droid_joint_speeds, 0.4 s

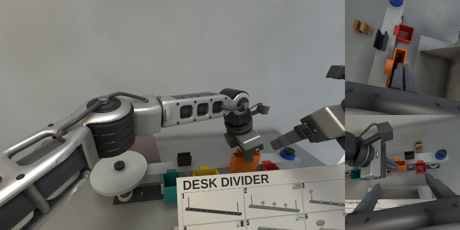R joints 112 72 -88 124 -91 76 34, 440 -246 1065, 53 20 -82, 35 -94 0, 99. L joints 96 -12 -96 49 -74 64 -17, 511 -190 948, 10 -41 -91, -97 -23 0, 2. Torso joints 363. Base. Head 6 26. Camera 131 10 1268, 89 9 -44, 10 -99 0

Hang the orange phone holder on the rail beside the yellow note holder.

[0.00, 0.00, 0.00, 0.00, 0.00, 0.00, 0.00, 0.10, -0.13, 0.00, -0.07, 0.01, -0.07, -0.12, -0.01, 0.97, 0.000, 0.000, 0.000, 0.000, 0.00, 0.00]
